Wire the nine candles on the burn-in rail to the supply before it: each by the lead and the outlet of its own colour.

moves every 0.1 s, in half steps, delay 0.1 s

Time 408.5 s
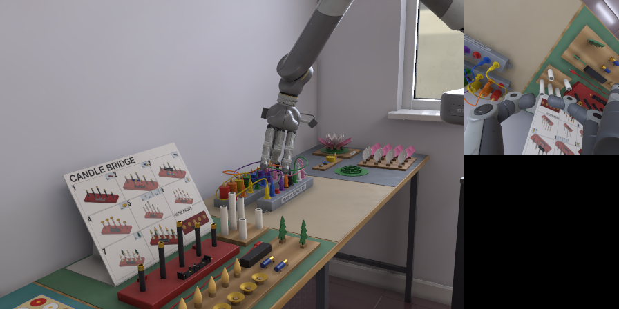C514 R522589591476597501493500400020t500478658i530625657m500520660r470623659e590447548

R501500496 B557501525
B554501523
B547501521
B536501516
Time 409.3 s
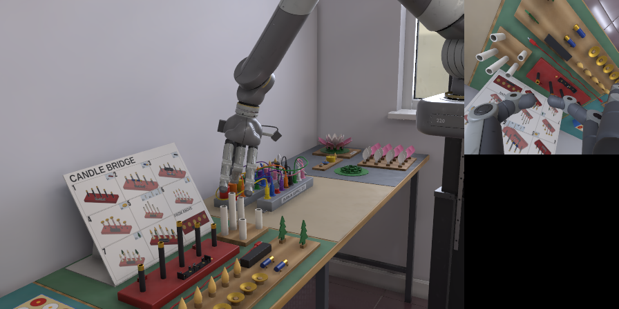C514 R493589549476597500504501400020t500478658i530625657m500520660r470623659e565448514

R500500502 B500500465
R498502500500502500500 B500500454
R500500502 B500500445
R502500502 B500500437
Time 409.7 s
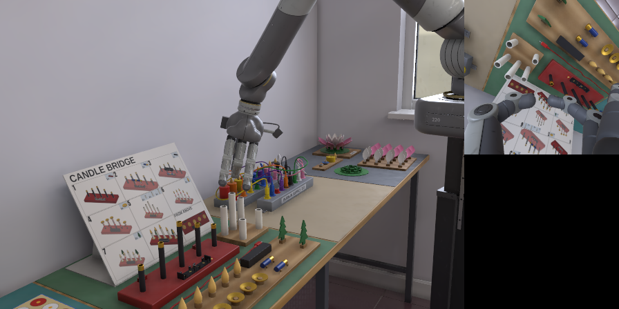C514 R495589564476597502494501400020t500478658i530625657m500520660r470623659e564448522

R502500502 B500500431
B500500427
B500500426
B500500427
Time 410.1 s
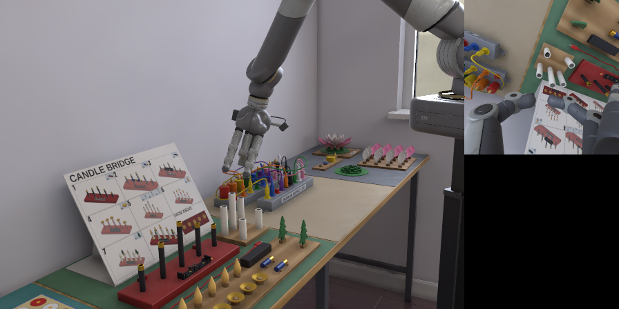C514 R505589595477597507473501404020t500478658i530625657m500520660r470623659e562448540

B500500431
B500500436
B500500444
B500500453
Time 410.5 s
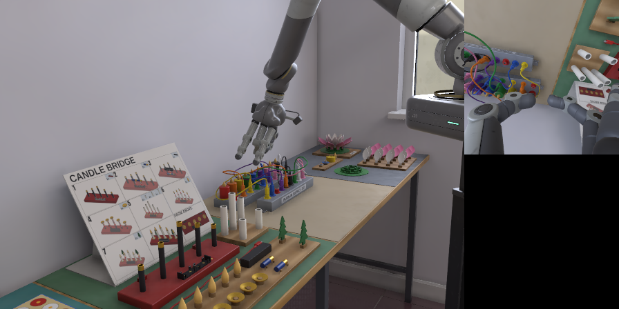C514 R520589624479597512453500412020t500478658i530625657m500520660r470623659e565448558

B500500465
R498500498 B500500477
B500500489
R498498498
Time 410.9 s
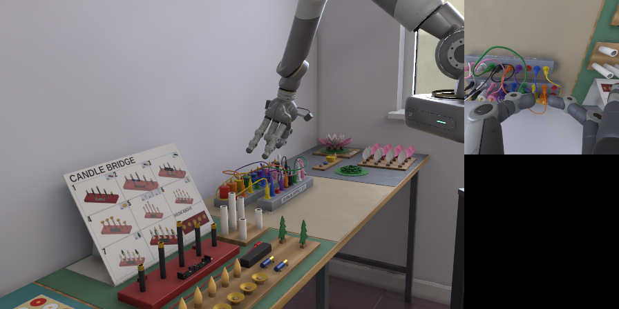C514 R531589638480597514443500418020t500478658i530625657m500520660r470623659e568448567

R498498498
hold
hold
hold
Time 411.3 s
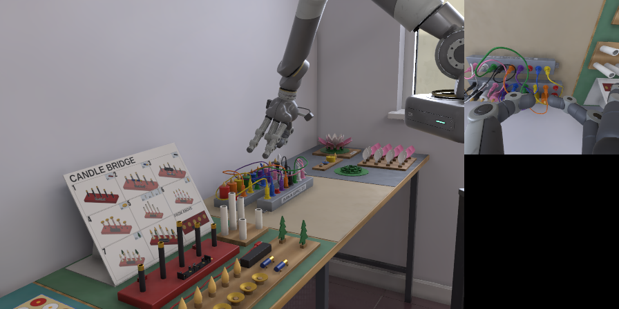C514 R531589639480597514443500418020t500478658i530625657m500520660r470623659e568448567

R494502513498512500500
R485506530498526500500
R474510546496542499500
R468512559496554499500
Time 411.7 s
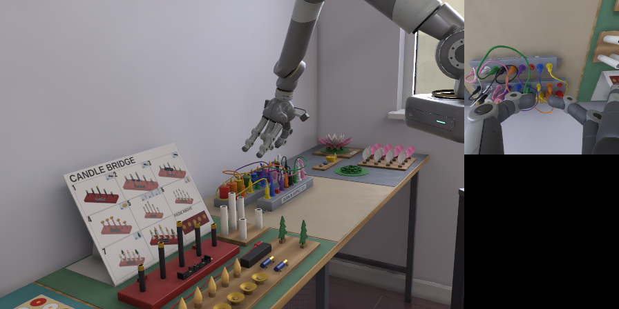C514 R529589643483597515432499427020t500478658i530625657m500520660r470623659e565451567

R465512565496558499500
R464512567496560501500
R465512565495560503500
R469516564495560503500
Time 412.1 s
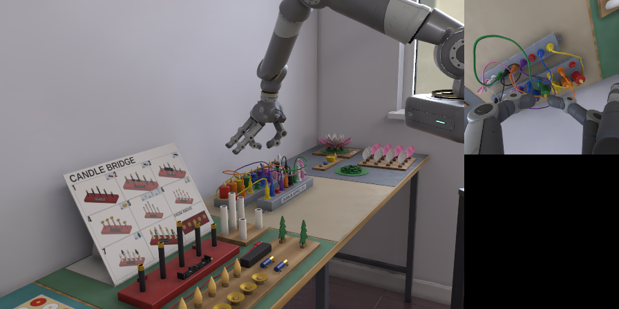C514 R522592658490598517407497464020t500478658i530625657m500520660r470623659e555466568

R472524556497556504500
R476536545497548504500
R484554532500530502500e496558534
R491570519e497554528
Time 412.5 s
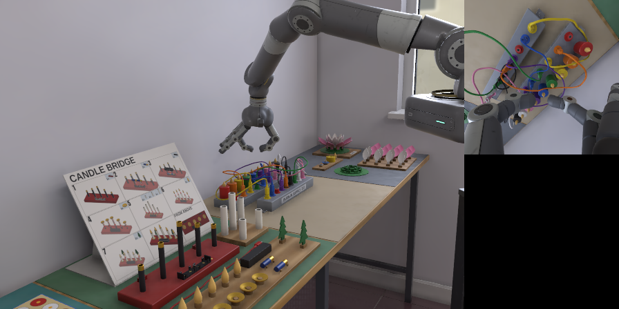C514 R516599669496598517400495502020t500478658i530625657m500520660r470623659e550482575

R497574508
R498570500
R500554498
R500536500500500502500
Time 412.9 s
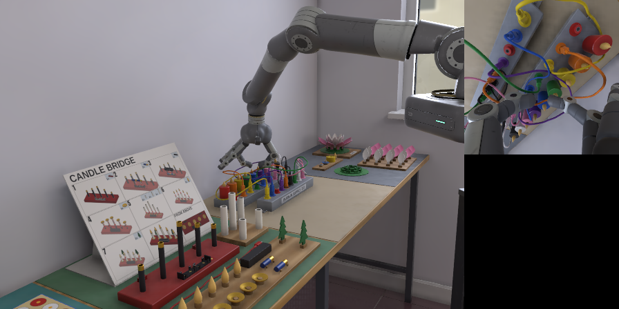C514 R515615670496598517400496504020t500478658i530625657m500520660r470623659e549494580

R500518500
hold
hold
hold
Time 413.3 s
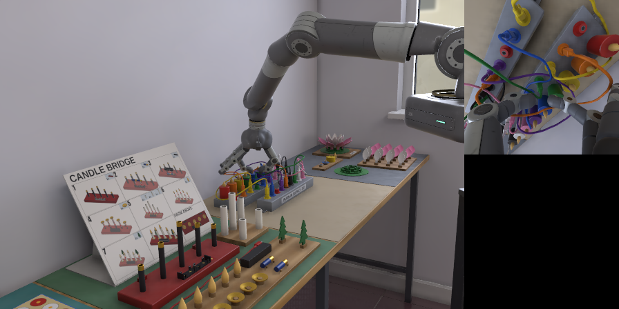C514 R515618671496598517400495504020t500478658i530625657m500520660r470623659e549497581

hold
hold
hold
R500512502
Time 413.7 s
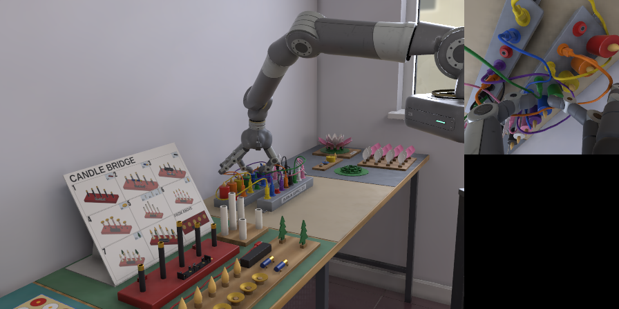C514 R515618671496598517400495504020t500478658i530625657m500520660r470623659e549497581

R502524502
R502532502
R500532502
R500530502
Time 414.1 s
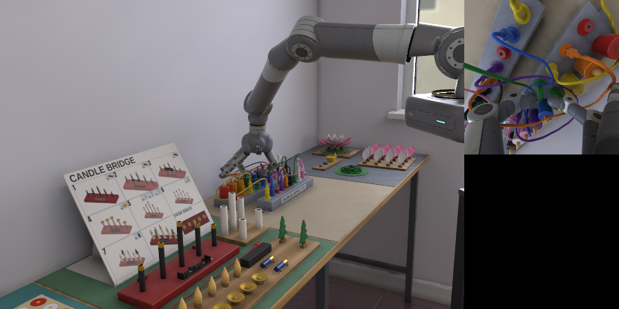C514 R516623671496598517400495504019t500478657i530625657m500520660r470623659e549500582

R500526500
R500518500
hold
hold
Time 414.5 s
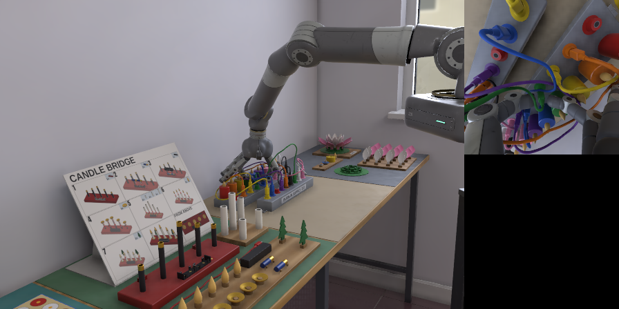C514 R516626671495598517400494504019t500478658i530625657m500519660r470623659e549504583

hold
hold
hold
hold
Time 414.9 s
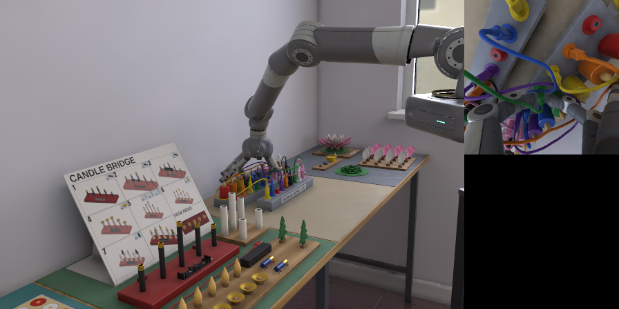C514 R516626671495598517400494504019t500478658i530625657m500519660r470623659e549504583

Rm500501501
hold
Rm500502501
hold
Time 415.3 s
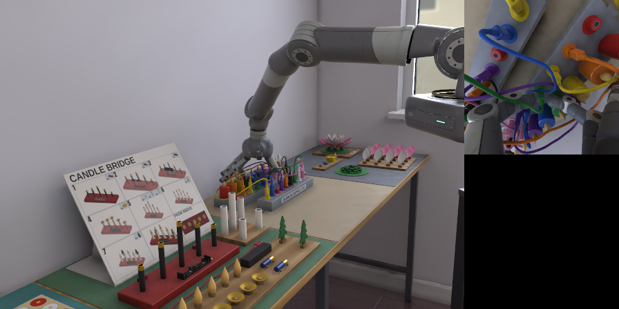C514 R516626671495598517400494504019t500478658i530625657m500519660r470623659e549504583

Rt500505500m500496501r500502498
Rm500495500
Rt500505500
Rt500504500m500495500
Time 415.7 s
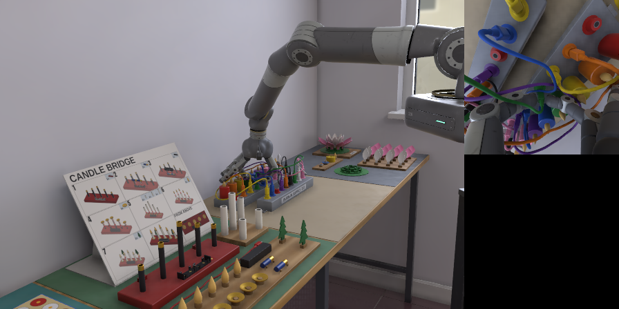C514 R516627671495598517400494504012t500481658i530625657m500516660r470622659e549504583

Rt500499500m500499500
Rt500507495i500498502m500487493r500501499
Rt500513491i500493506m500478486r500496503
Rt500510494i500491507m500484490r500492506
Ri500491507m500486492r500491507
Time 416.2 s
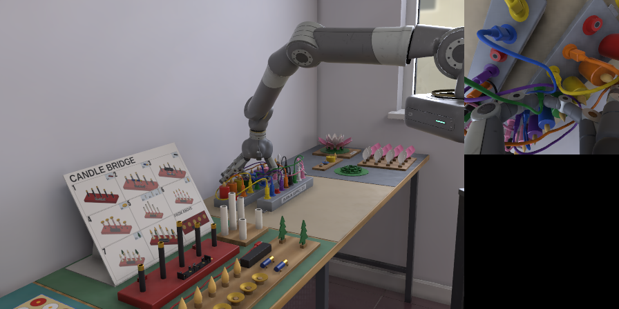C514 R516627671495598517400495504007t500483657i530623658m500513659r470620661e549504583

Ri500492506r500495504
Rt500512494i500492506m500483490r500498501
Rt500514492m500479487
Rt500516491i500492506m500476485r500499500
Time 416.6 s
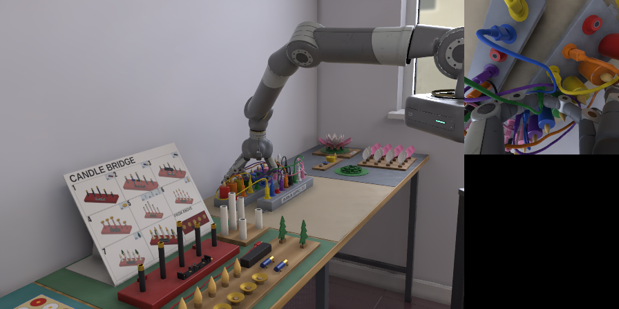C514 R515627671495598517400494504006t500483658i530617663m500512659r470609670e549504583

Rt500518489i500492506m500474482r500496502
Rt500520487m500471479r500494504
Rt500521486i500508493m500470478r500510493
Ri500511491r500517487
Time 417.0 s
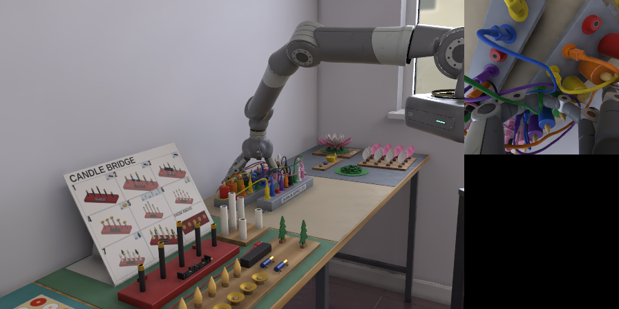C514 R516627671495598517400494505005t500483658i530616665m500512659r470605672e549504583

Rr500515489
Rr500513489
hold
hold
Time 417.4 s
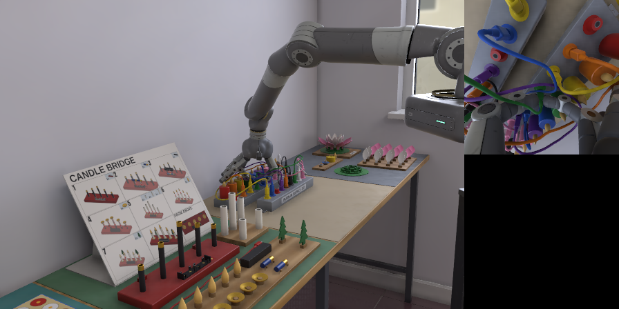C514 R516627671495598517400495504005t500483658i530626656m500512659r470623658e549504583

hold
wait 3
R500504500
R500510500
R500514500
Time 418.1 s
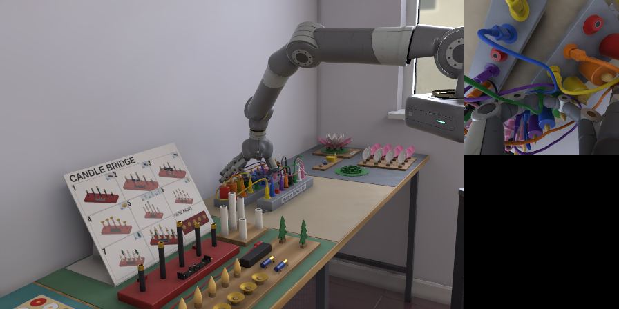C514 R516627671495598517400495504005t500483658i530626656m500512659r470626655e549504583

R500518500
R500522500
R498524500
R498524500
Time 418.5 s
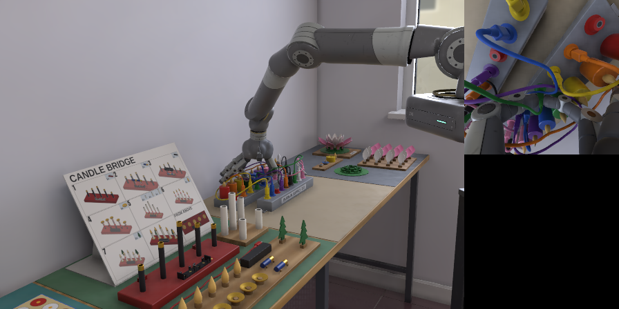C514 R516628671495598518400494504005t500483657i530626656m500512659r470626655e549505583

hold
hold
R500512500t500494501i500499501m500510502r500499501
R500504500t500493501m500512502
R500502500t500492501m500513502
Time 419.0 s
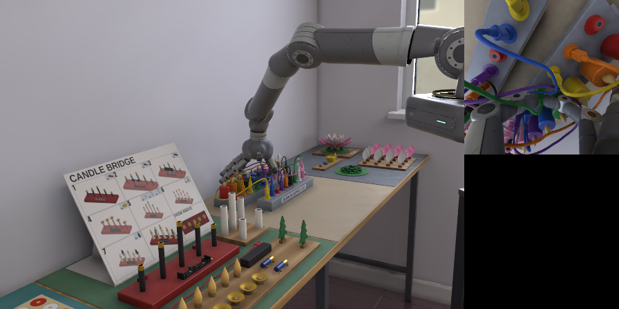C514 R516628671495598518400494504008t500482657i530626656m500513658r470626656e549505583

Rt500494501i500499501m500513502r500499501
R496500499t500499500m500511502
Rt500501500m500510502
R494498497m500509503
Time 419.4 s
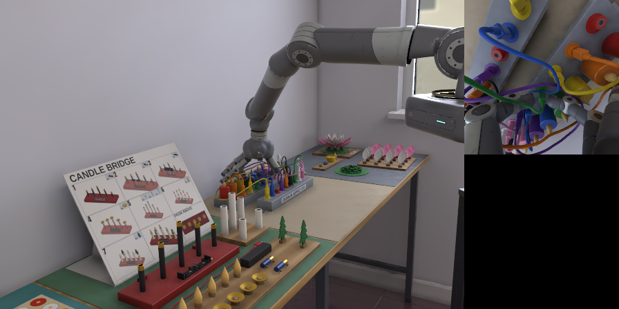C514 R516627672495598517400494504021t500476658i530625656m500520658r470625657e549504583

R495484495
R495464495m500507503
R501438494499500492500m500499501
R505420493496500485500m500494499e496464485
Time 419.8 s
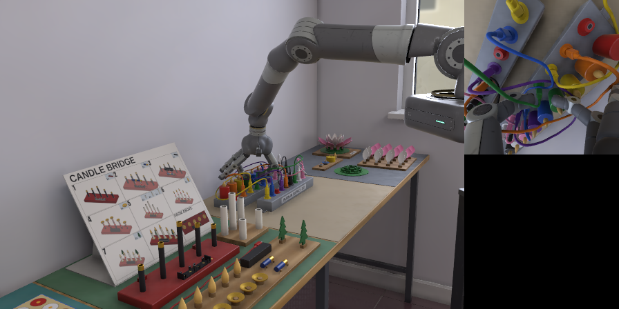C514 R515622671496598517400495504028t500477658i530625657m500528661r470625657e549501582

R499422494494500475500m500493499e502482498
R500432500492500464500t500501500e507516519
R502440502491502460500
R502440500492502464500
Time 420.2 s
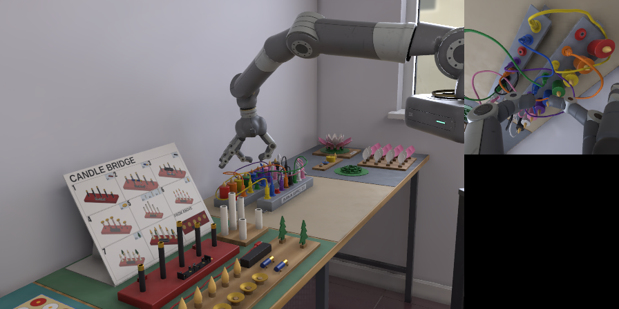C514 R516605670516598513401516504021t500477658i530625657m500521660r470625657e549498581

R503436496493502470500m500499500
R499434494494502475500
R497418493495502483500
R495394493
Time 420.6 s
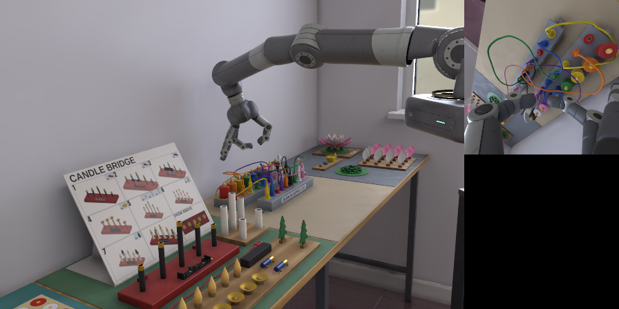C514 R516591669536593508407536504019t500478658i530625657m500520660r470625657e553505588

R489414482499496504500
R481462468502490513500
R476496463504486515500
R473502467503486517500
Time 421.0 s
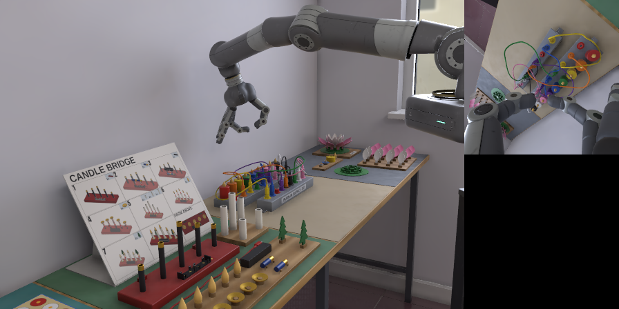C514 R513577664531595510405531499019t500478658i530625657m500520660r470625657e551493583

R472522465502482523500
R470552460503476531500
R471572458502474535500
R473580465502474535500
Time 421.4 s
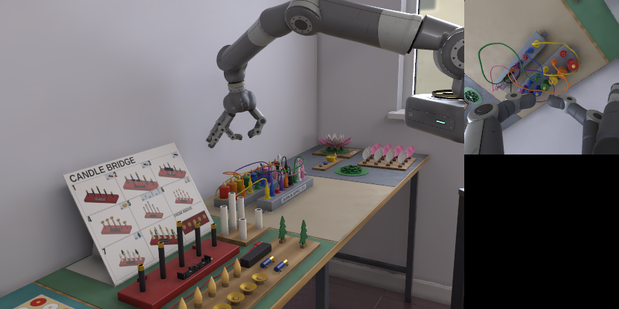C514 R506585656510598515402512484019t500478658i530625657m500520660r470625657e547482568

R480586474501478531500
R489586484499488518500
R493586491
R496584497e491550517
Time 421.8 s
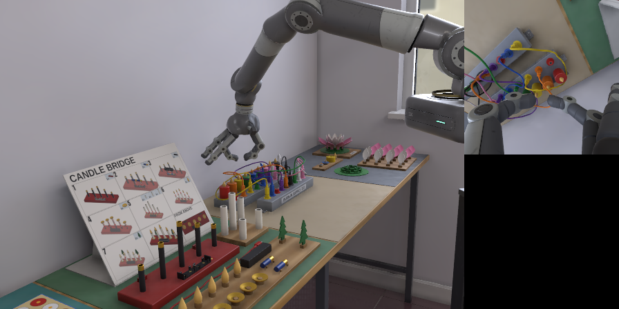C514 R501603651491598515404495472019t500478658i530625657m500520660r470625657e547481566

R500574500e495544517
R502550500e498530514
R500530498
R498512500
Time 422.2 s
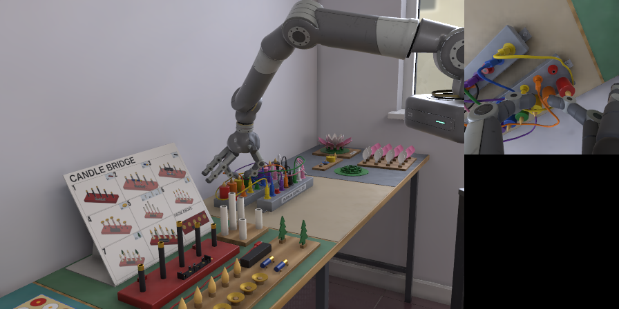C514 R501617651491598515404495472019t500478658i530625657m500520660r470625657e545491569

hold
hold
hold
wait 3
R502510500
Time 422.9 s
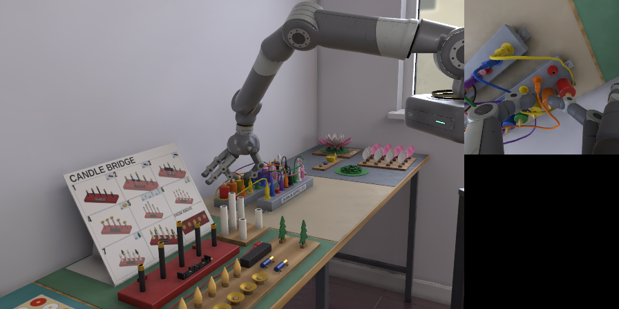C514 R501618651490598515404495472019t500478658i530625657m500520660r470625657e545492570

R504522501
R506530501
R506530501
R504526501
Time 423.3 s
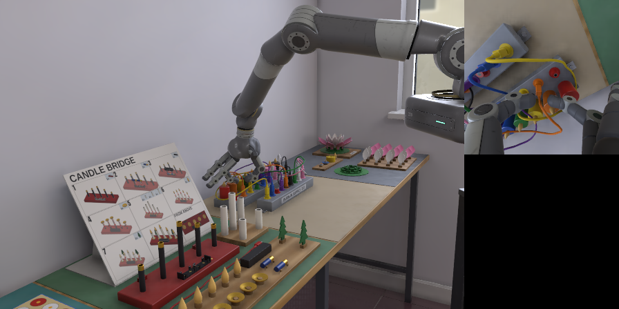C514 R502622651490598515404495472019t500478658i530625657m500520660r470625657e545495571

R502520502
hold
R502504500
hold
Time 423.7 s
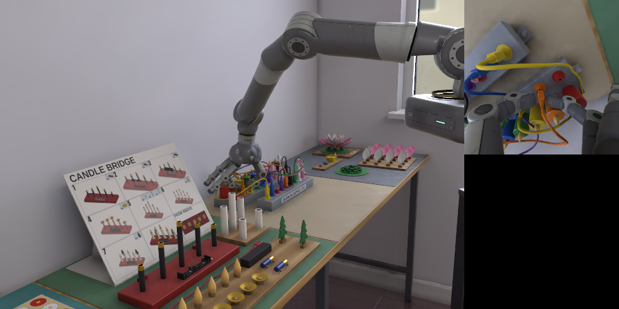C514 R503627651490598515404495472019t500478658i530625657m500520660r470625657e545498572

hold
Rt500504500m500496500
Rm500495500
Rt500505500m500495500
Rt500504500m500495500
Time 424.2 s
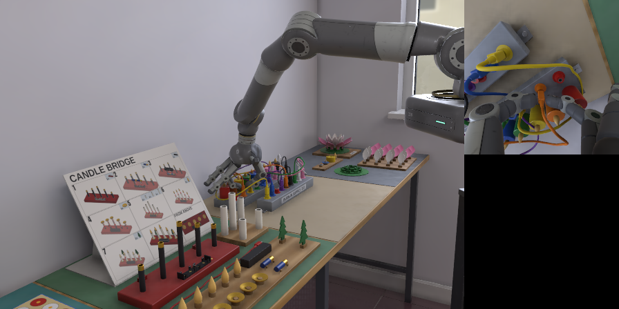C514 R503627651490598515404495472013t500480658i530625657m500516660r470625657e545498572

Rt500504500m500499500
Rt500499500
Rt500507496i500498502m500487493r500497503
Rt500514491i500494505m500475485r500493506
Rt500520487i500492507m500469477r500493506
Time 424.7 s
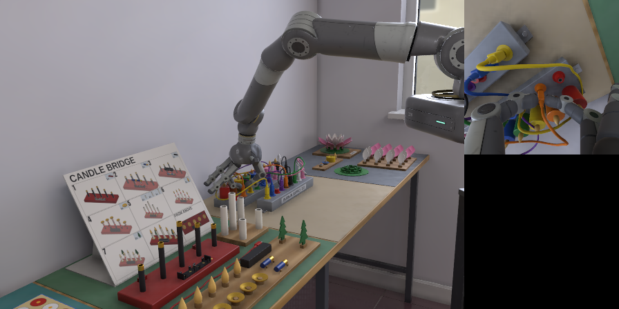C514 R503627651490598515404495472009t500482658i530625657m500514660r470624657e545498572

Rt500520487i500492507m500470478r500492506
Ri500492506r500492506
Ri500492506r500492506
Ri500492505m500470478r500492505
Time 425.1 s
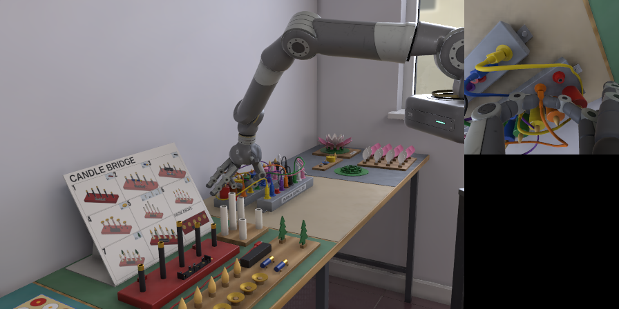C514 R503627651491598515404495472005t500484657i530616665m500512659r470615665e545498572

R500504500i500492505r500492505
R500508500t500520487r500492505
R500512500i500493504r500492505
R500518500i500494503r500492504
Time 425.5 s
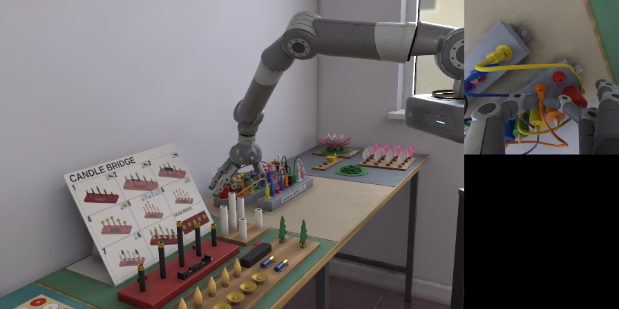C514 R503627651490598515404495472005t500484657i530606671m500512659r470606671e545498572

R500522500500500500500
R500524500i500495502
Ri500495502m500469479r500496501
hold
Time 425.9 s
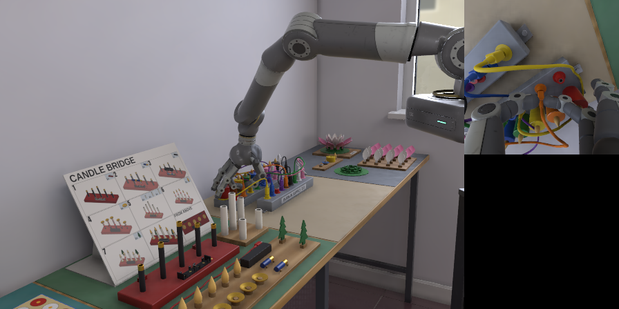C514 R503628651490598516404495472006t500484657i530600674m500513659r470598675e544499572

R498522500i500496502
hold
Rt500519489i500499501m500470480
R500512500t500514492i500507496m500477486r500508497
R502502500t500503498i500518490m500494496r500519490
R502500500t500495501i500528482m500506501r500524486
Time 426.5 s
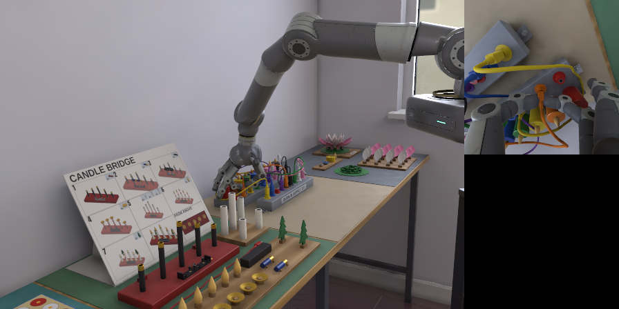C514 R503628651490598516404495472006t500484657i530596676m500513659r470596675e544499571

Rt500493501m500508501r500519487
Rt500493501i500514489m500508501r500514489
Rt500494501r500508493
Rm500503501
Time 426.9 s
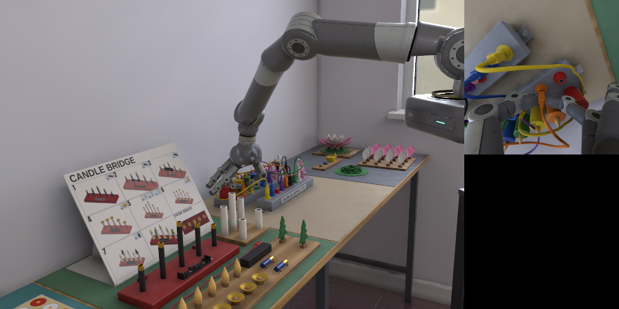C514 R503628651490598515404495472017t500479657i530623659m500518659r470620661e544498571

Ri500502498
Ri500503497m500503502
hold
Rt500500501e489518480
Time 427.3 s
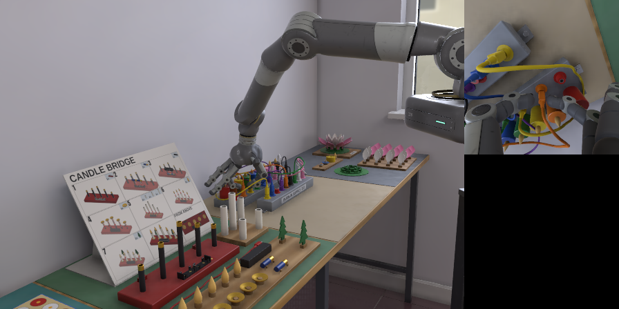C514 R503627651490598515404495472021t500475658i530622659m500519660r470624657e545498572

Rt500501501e483532471
Rm500503501e483536469
Rt500502500e485536469
Re487538469
